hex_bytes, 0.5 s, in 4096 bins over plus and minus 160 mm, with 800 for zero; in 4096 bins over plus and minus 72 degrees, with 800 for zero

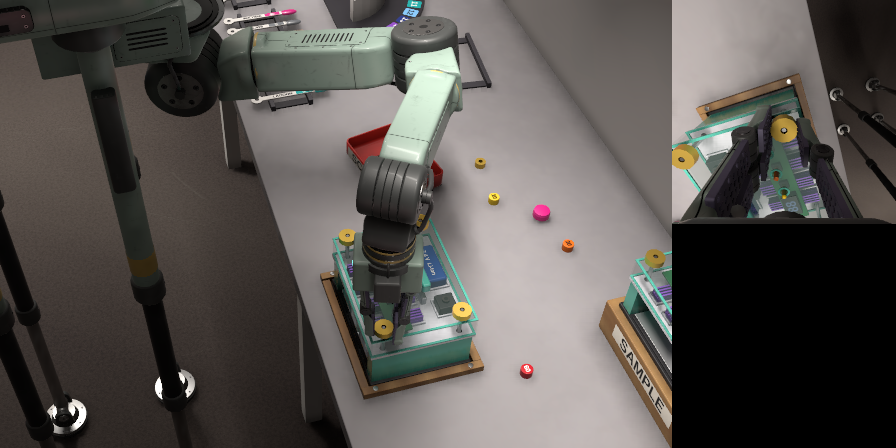R 66 1009 770, 0 100 0, -100 0 5, 23. Base. Camera 1135, 0 73 68, 100 0 0

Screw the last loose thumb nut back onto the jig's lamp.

7FE7F58017FF7FF742B8E800800800
